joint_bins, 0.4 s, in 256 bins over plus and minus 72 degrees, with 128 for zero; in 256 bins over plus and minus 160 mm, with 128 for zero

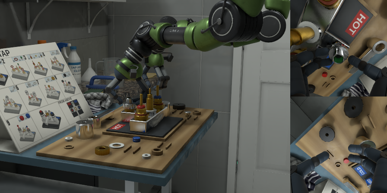R joints -3 4 90 -25 -62 -139, 549 -239 90, 0 0 -100, -84 53 0, 38, tips 0 -28 130, 12 27 131, -12 27 130. L joints -33 16 72 -37 -70 -111, 551 -9 79, 0 0 -100, 88 48 0, 34, tips 0 28 127, 12 -28 132, -12 -19 131. Torso joints 821. Base. Camera 53 1174 379, 34 -92 -21, -94 -35 0

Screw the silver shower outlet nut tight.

127 129 126 129 130 128 76 128 128 128 128 128 128 128 128 128 131 130 138 127 112 130 131 128 135 138 128 118 137 128 110 139 128 128 128 128
